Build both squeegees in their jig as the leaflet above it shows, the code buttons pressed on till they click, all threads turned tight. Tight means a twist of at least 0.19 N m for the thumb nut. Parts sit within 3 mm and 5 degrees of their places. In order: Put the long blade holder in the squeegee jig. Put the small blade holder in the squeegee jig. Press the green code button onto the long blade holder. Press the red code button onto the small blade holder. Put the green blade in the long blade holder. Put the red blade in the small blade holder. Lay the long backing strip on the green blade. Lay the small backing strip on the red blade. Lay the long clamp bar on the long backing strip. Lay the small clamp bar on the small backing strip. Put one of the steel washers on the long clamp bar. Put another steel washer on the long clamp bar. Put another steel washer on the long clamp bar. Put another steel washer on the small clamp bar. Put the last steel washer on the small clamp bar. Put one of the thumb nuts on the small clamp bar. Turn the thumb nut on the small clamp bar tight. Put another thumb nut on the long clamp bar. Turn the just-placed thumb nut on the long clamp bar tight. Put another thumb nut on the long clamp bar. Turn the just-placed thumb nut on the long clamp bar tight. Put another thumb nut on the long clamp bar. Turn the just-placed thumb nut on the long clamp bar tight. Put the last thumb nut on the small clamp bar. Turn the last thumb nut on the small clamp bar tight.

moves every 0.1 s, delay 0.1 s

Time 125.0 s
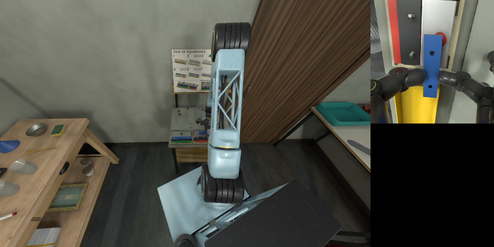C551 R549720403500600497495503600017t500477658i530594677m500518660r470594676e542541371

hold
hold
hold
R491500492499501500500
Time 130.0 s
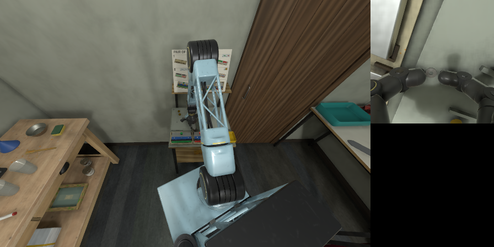C551 R518732426501600498461502592017t500478658i530624657m500519660r470625657e522556383

Rt500505500m500496501
hold
Rt500504500i500502498m500495500
Rt500504500m500495500
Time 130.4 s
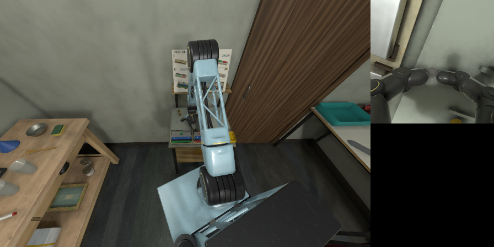C551 R518732426500600498461502592010t500482658i530622659m500516660r470625657e522556383

Rt500501500m500499500
Rt500501498i500502498m500496498r500498501
Rt500503497i500498501m500493496r500495505
R500500499t500505496i500494505m500490494r500493506
R500497499i500491507m500491495r500492506
R500493499t500506497i500490508m500490495r500492506
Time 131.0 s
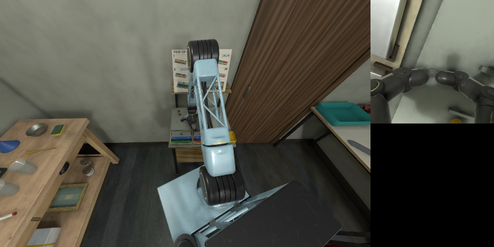C551 R518732426500600499461501592009t500482658i530621660m500515660r470623659e522556383

R500489499i500492506r500492506
R500486499i500495504r500492505
R500483500r500492505
R500482500i500499500r500492505
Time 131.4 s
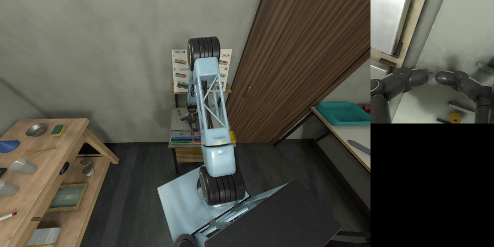C551 R518728426500600498462502592009t500482658i530609670m500514660r470612667e522553381

R500488501r500492505
R500496500i500498501r500492505
Ri500494503r500492504
hold
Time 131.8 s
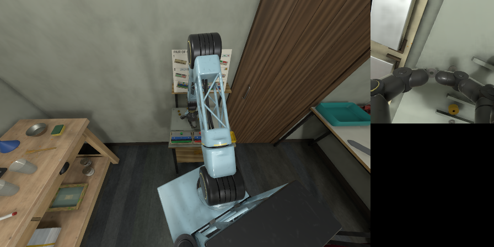C551 R518723426501600498462502592009t500482658i530607670m500514660r470603672e522550378

R499499499i500494503r500496502
R492499492i500494503r500497501
R483498484
R471497472500499500500i500495502
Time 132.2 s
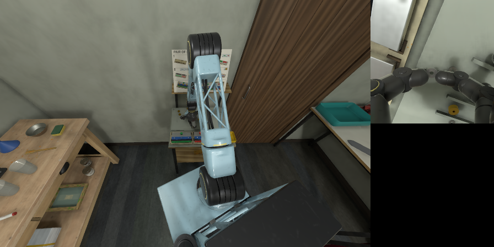C551 R517723425501600498462502592009t500482658i530600674m500514660r470596676e521549377

R462497464
R457497459
R456496459500499499500
R457496460
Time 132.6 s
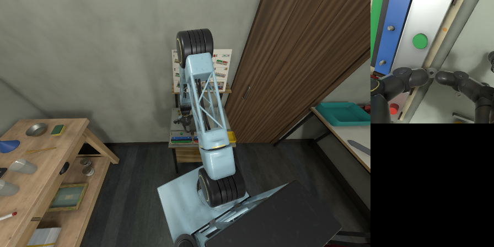C551 R503722412501600498461502592009t500482658i530595676m500514660r470594676e511545372

R460496463499499500500
R469497471
R479498480
R490500490
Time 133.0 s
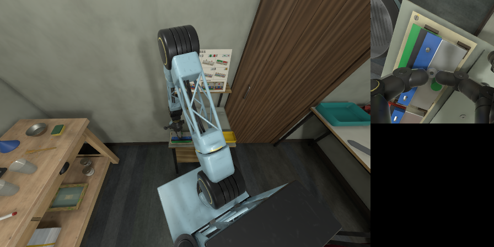C551 R487720397501600498460502591009t500482658i530595676m500514660r470594676e498542363

R496500497
R500500500
hold
R499500500
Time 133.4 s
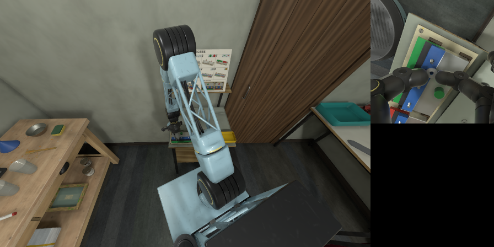C551 R484720394501600497460503591009t500482658i530595676m500514660r470594676e496541362

R494502497
R490505495
R492506496
R498506499
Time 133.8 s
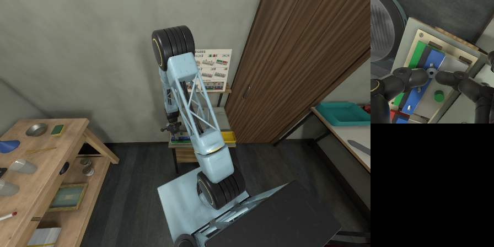C551 R482721393501600497460503591009t500482658i530595676m500514660r470594676e494542362

R501506500
R501506500
hold
hold
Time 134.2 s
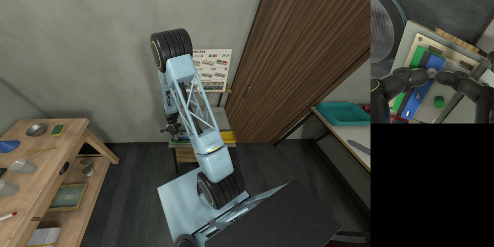C551 R481724393501600497460503591009t500482658i530595676m500514660r470594676e493544363

hold
R500503500
R500504500t500505497m500493497
R500504500t500502499m500498499
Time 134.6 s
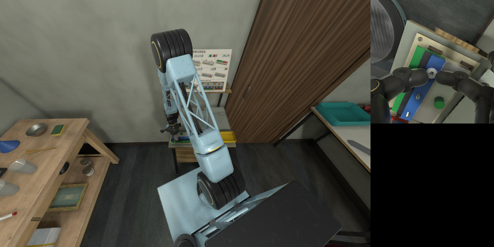C551 R481724393501600497460503591009t500482658i530595676m500514660r470594676e493544364

Rt500499500m500501500
hold
Rt500498500m500501500
Rt500497500i500510495m500503500r500510495
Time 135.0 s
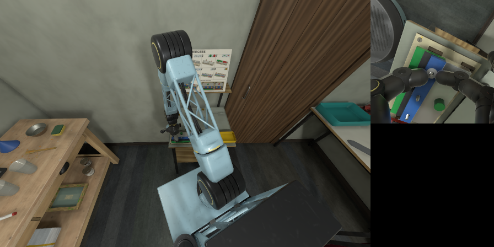C551 R481725393501600497460503591009t500482658i530595676m500515660r470594676e493545364

Rt500496500i500517491m500505500r500517491
Ri500517490r500517491
Ri500516489r500516489
Ri500514490r500514490
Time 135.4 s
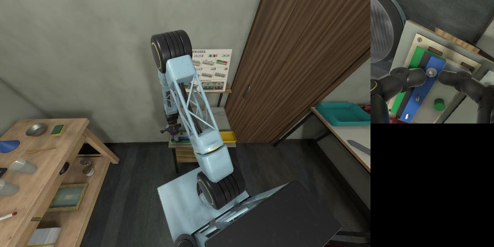C551 R481725393501600497460503591017t500478658i530609669m500519660r470609669e493545364

Ri500511492r500511491
Ri500506495
Ri500502498r500502498
Ri500502498r500505496
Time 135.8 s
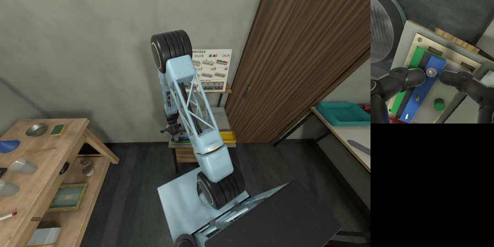C551 R481725393501600497460503591019t500478658i530624658m500520660r470621660e493545364

Rr500505496
R500498500r500503497
R503491503
R508485510t500501500i500502498m500499500
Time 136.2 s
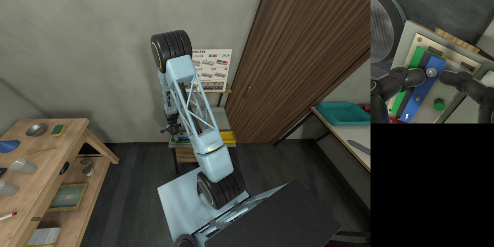C551 R481725393501600497460503591019t500477658i530623659m500520660r470625657e493545364

R519489524i500503497r500503497
R530497538r500504496
R537503546500501500500e526510522
R539504548e527512522
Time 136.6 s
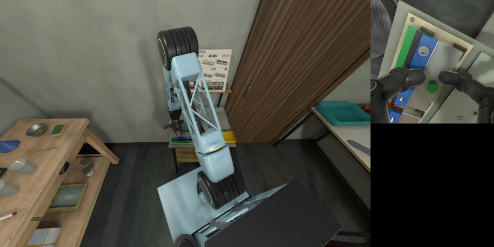C551 R488721402501600497460503591017t500478658i530622659m500519660r470622660e500543366

R539503548r500503497e529513522
R539504548500501500500e529515521
R539503548e528515520
R536503543501501500500e525515518
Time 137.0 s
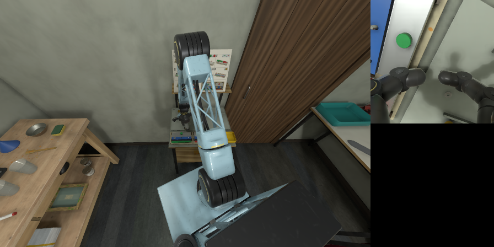C551 R504722422501600497461503592017t500478658i530622659m500519660r470621660e512549375

R528502534501501500500r500503497e519511513
R519502523
R509501512
Rr500503497
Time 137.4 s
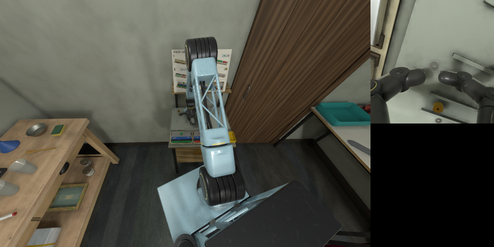C551 R515724435501600497462503592017t500478658i530622659m500519660r470620661e520554381

hold
Rr500503497
R499501500r500503497
R499509499r500503497
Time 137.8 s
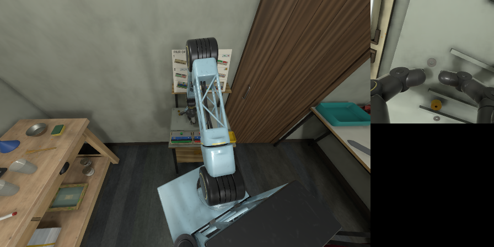C551 R517724437501600497462503592017t500478658i530622659m500519660r470619662e521555381

R498518499r500507494
R499521499
R499518500r500508493
R500510499r500503497
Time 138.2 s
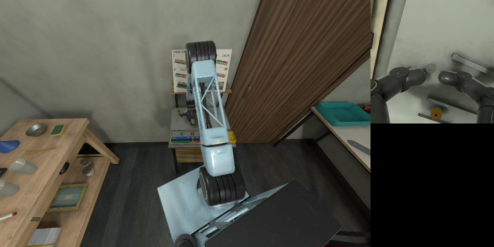C551 R517729437501600497462503592017t500478658i530622659m500519660r470620661e520559384

R500504499
Ri500502498
Rt500502500m500498500
Rt500505500m500495500
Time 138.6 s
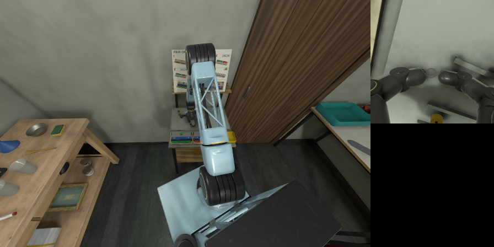C551 R516732437501600498462502592017t500478658i530623658m500519660r470625657e520560385

hold
Rt500505500m500495500
Rt500499500m500500501
Rt500501498i500500499m500496498r500498502
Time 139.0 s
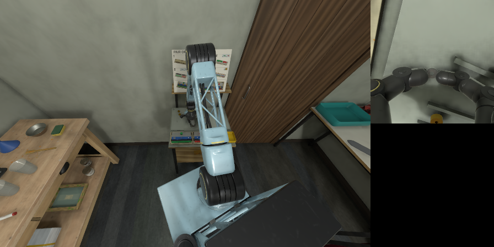C551 R516732437501600498462502592010t500482659i530623658m500516660r470625657e520560385

Rt500503497i500497503m500493496r500493506
Rt500505497i500493506m500491495
R500500499i500490508r500493506
R500497499t500506497m500490496r500492506
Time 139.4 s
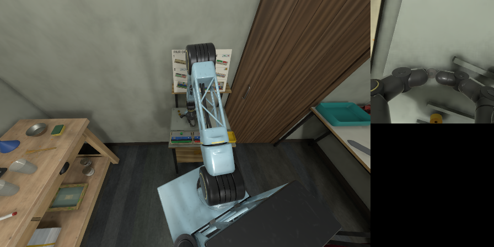C551 R516732437501600499462501592010t500481658i530621660m500515660r470622660e520560385

R500493499i500491507m500490495r500492506
R501489500i500492506r500492506
R500486500t500507496i500492506r500492505
R500483501i500493504r500492505
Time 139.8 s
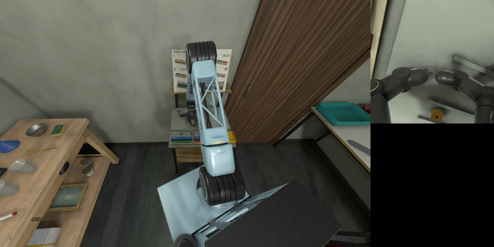C551 R517729437501600498462502592010t500481658i530612667m500515660r470613666e520558384

R500482500i500496503r500492505
R500488501i500498501r500492505
R500495500i500497502r500492505
Ri500499500r500493503
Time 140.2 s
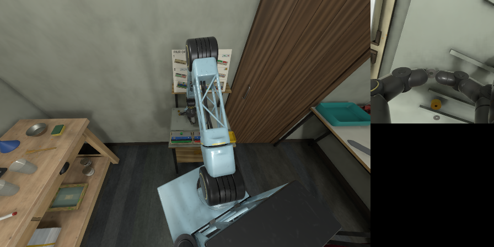C551 R516723437501600498462502592010t500481658i530606671m500515660r470603673e520554381

hold
R499500498
R495500490i500506496r500497501
R491499479
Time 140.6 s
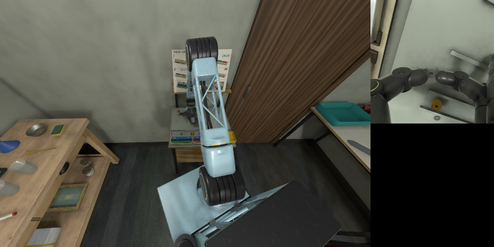C551 R516723437501600498462503592010t500481658i530601674m500515660r470597675e520554381

R485497464
R480495453
R477496446
R477496445
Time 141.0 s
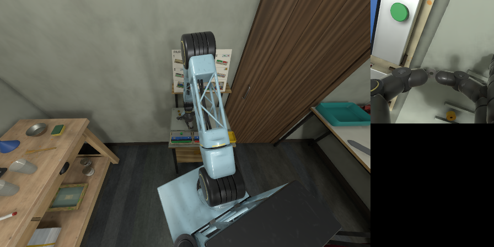C551 R510722421501600498462502592010t500481658i530602674m500515660r470595676e516549376

R478496446
R479496450
R483497462
R489499474
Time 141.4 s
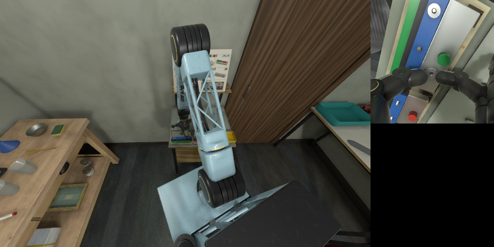C551 R501720400501600498462502592010t500481658i530602674m500515660r470595676e509542368

R495499487
hold
hold
hold
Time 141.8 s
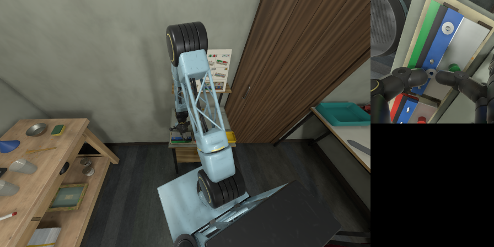C551 R499720395501600498462502592010t500481658i530602674m500515660r470595676e506540365

R494503497
R489505495
R491507496
R497506499
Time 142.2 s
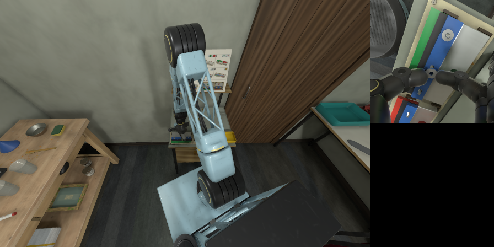C551 R496721393501600498462503592010t500481658i530602674m500515660r470595676e504541365

R502506500
R501506500
R500504500
hold
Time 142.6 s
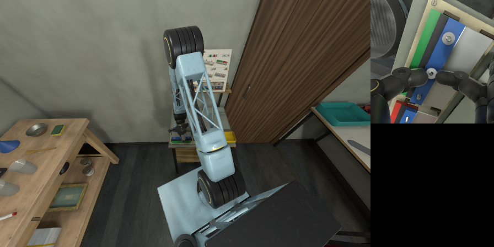C551 R496724393501600497462503592010t500481658i530602674m500515660r470595676e503543367

hold
R500502500
R500504500t500505497i500505497m500493496
Rt500502499i500502499m500497499
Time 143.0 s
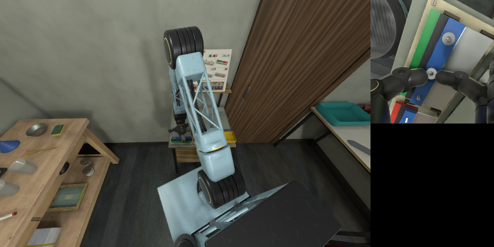C551 R496724393501600498462503592010t500481658i530602674m500515660r470595676e503543367

Rt500499500i500500501m500501500
hold
Rt500498500m500502500
Rt500496500i500507495m500504500r500510495
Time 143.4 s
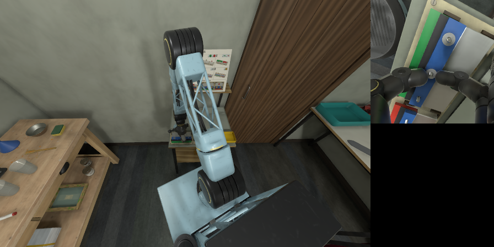C551 R496725393501600498462503592010t500481658i530602674m500515660r470595676e503544368

Ri500513491m500505500r500517491
Ri500518487r500517491
Ri500515489r500516490
Rr500514490
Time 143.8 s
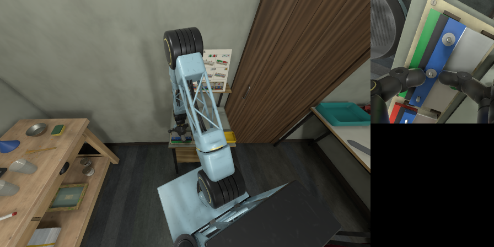C551 R496725393501600498462503592018t500478658i530612667m500519660r470611667e503544368

Rr500511491
Ri500505496
hold
Ri500505496r500504496
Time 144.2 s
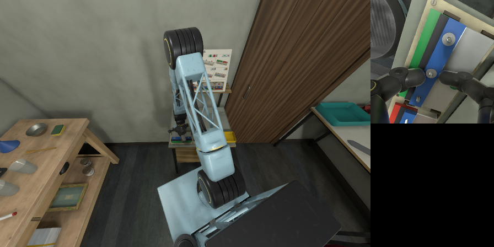C551 R496725393501600498462503592019t500477658i530616664m500520660r470622660e503544368

Ri500505496
R500498500i500505495
R500487500
R502477502500502500500t500498500i500504496m500502500
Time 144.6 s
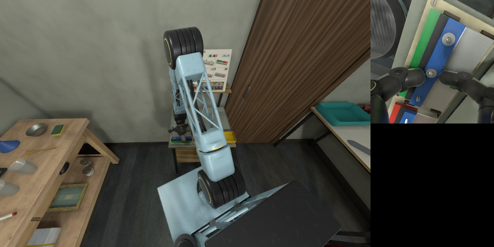C551 R496724393501600497462503592019t500477658i530621660m500520660r470622660e503544367

R511478510501515498500t500495500i500503497m500506500
R522487518502530496500t500492500i500503497m500509500
R528496525503540494500t500489501m500511500
R530499527503544494500t500488502i500503497m500511502
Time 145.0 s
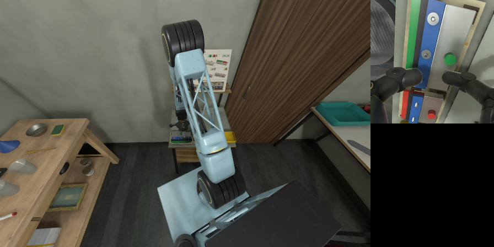C551 R500717397503600499482502598028t500473658i530620661m500525660r470622660e503538362

R530500527504545494500t500488508i500503497m500511508
R531501527506544494500t500489511i500506495m500510512
R531501527507544494500t500489514m500511515
R531501528508544494500t500493511i500508493
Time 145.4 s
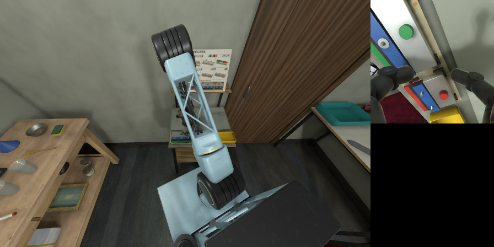C551 R515717409511599500551494586059t500458667i530620661m500541670r470622660e495543363

R531501527508544494500i500503497
R531501527509543494500t500498503
R531500527510543494500t500501500e469528505
R531501527511543495500t500501499e470531506
